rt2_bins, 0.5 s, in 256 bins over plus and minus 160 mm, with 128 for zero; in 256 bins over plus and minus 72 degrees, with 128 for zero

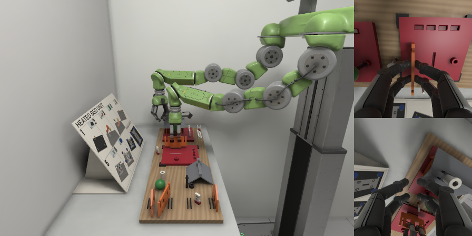R 669 -291 143, 0 0 -100, -89 -46 0, 16, tips 18 -16 147, 18 16 146, -18 15 146, -18 -15 146. L 580 -107 96, 0 0 -100, 4 100 0, 0, tips 18 7 146, 18 -8 146, -18 -8 146, -18 8 146. Base. Camera 596 977 582, -2 -94 -33, -100 2 -1

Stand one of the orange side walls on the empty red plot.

0 128 128 128 128 128 128 223 128 128 128 128 128 128 128 128 128 128 128 128 128 128 119 128 128 128 255 128 128 128 128 128 128 128 128 128 128 128 128 128 128 128
